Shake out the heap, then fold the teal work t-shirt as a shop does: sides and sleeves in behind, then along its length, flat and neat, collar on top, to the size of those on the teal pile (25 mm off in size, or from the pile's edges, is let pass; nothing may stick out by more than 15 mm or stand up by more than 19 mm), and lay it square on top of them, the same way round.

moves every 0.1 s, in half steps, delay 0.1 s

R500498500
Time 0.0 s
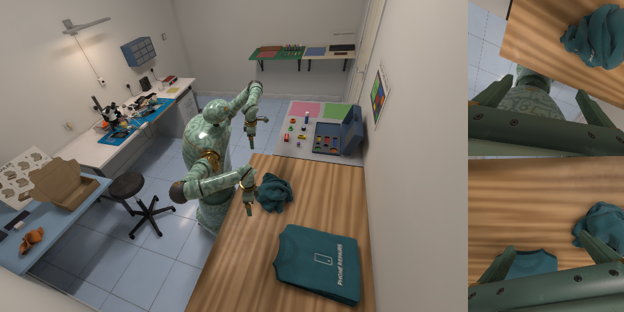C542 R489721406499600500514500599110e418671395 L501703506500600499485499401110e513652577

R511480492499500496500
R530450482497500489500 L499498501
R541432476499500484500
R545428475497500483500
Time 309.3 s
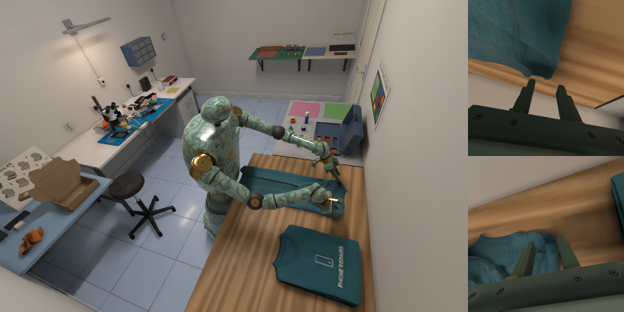C542 R600758411558581495472514405038e495718411 L621759468547582466542513590038e544716538

R500524500499500501500 L501524496
R501530499 L501530493
R501530496499502501500 L500528494
R500522497 L500522497
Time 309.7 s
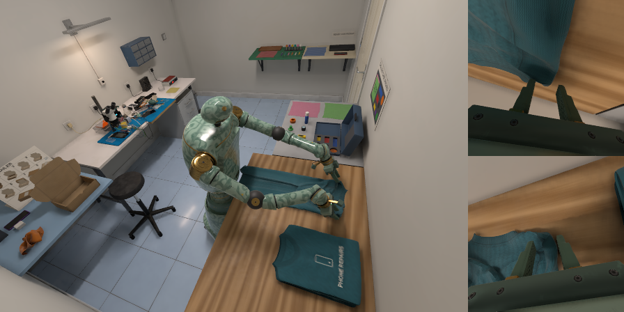C542 R600764411557582495472514405038e496719413 L622764467546582466542514590038e543716535

R499514501 L499516499
R499512501 L497512500
R499510501 L497510500
R497506500 L499506499
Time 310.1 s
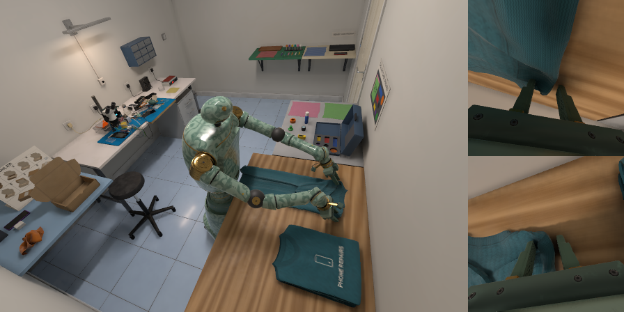C542 R600768411557582494471513405038e496719414 L622768467546582466542514590038e542717534

L500502500
hold
R497504500501500501494 L499500501500500500494
hold
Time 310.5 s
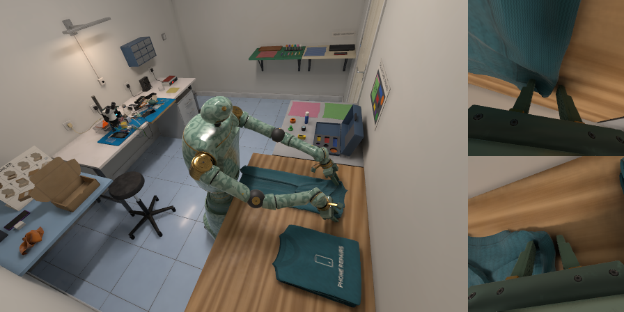C542 R600768411557582494471513405037e496719414 L622768467546582466542514590038e542717534

L499500499
hold
hold
R499502501501500501494 L500500500500500500494
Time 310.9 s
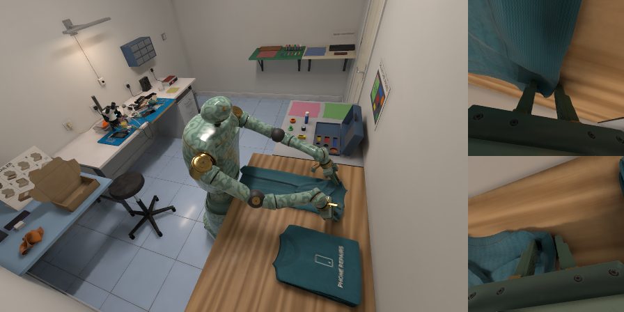C542 R600768411557582494471513405032e496719414 L621769467546582466542514590031e542717533

hold
R500502503
R500502503500500500494 L500498500500500500494
L500500500
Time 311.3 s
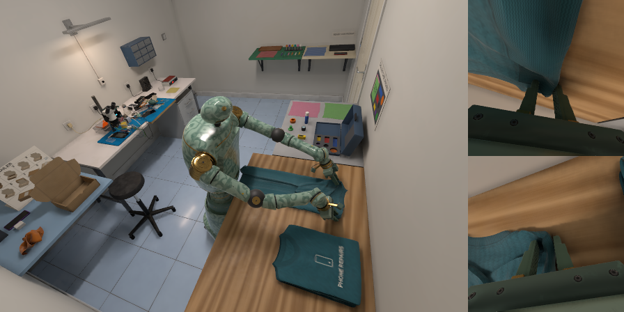C542 R600768411557582494471513405020e496719415 L621769467546582466541514590020e542717533

R500502500500500500494 L499500499500500500494
L499500499
R499502499500500500497
hold
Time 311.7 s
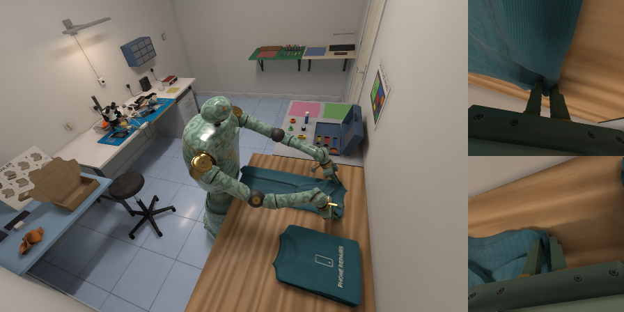C542 R600768411557582494471514405013e496719415 L621769467546582466541514590014e542717533

hold
R499502499500500500497 L500500500500500500495
R499502499500500500497
R499504499500500500497
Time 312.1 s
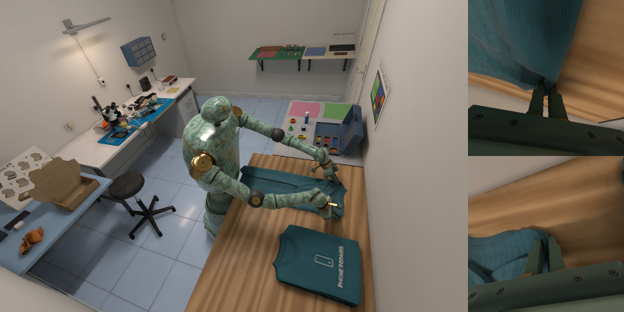C542 R600768411557582495471514405011e496719414 L621769466546582466542514590009e542717533

L500502500500500500497
R499504499499500501497
L499502499
hold
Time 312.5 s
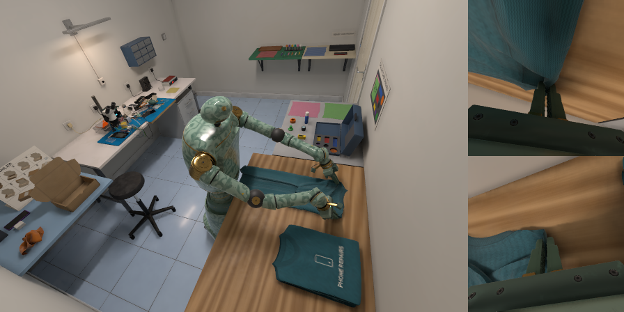C542 R600768412557582495471514405006e496719414 L621768466546582465542515590005e542717533

hold
R500504497500500500497 L500502500500500500504
R500504497500500500504
R499504499499500501504
hold
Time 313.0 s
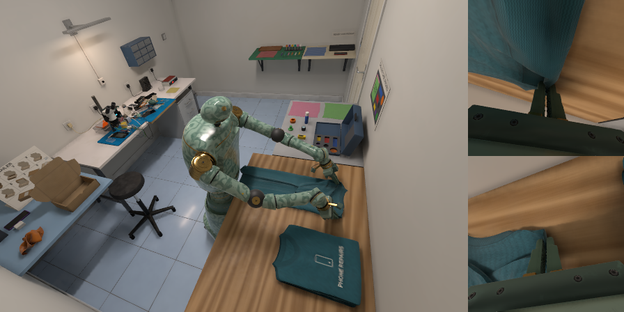C542 R600768411557582495472514405005e496719414 L621768466546581465542515590005e542717533

hold
hold
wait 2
R493488501 L493486501501500499500
R489472503497502500500 L487470504
